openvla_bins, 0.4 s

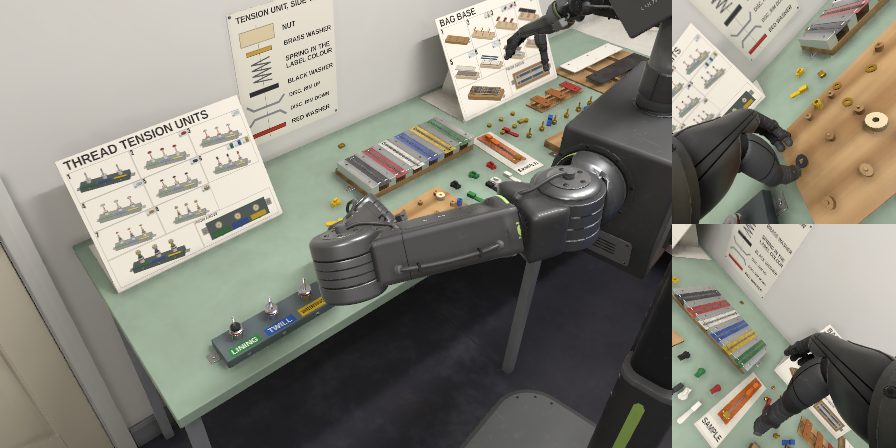R 446 -381 1394, 4 76 65, -72 -43 54, 81, tips 13 -10 103, 18 89 104, 3 90 105, -11 90 102, -24 88 86. L 26 65 1267, 4 76 65, 56 52 -64, 26, tips 12 -20 105, 20 -58 106, 6 -59 105, -9 -34 55, -18 -33 50. Base. Camera 933, -4 -76 -65

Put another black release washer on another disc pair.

128 128 128 128 128 128 255 128 128 128 128 128 128 128 128 128 128 128 128 128 128 128 129 141 140 128 128 128 83 128 128 128 128 128 128 128 128 128 128 128 128 128 128 128 128 128 128
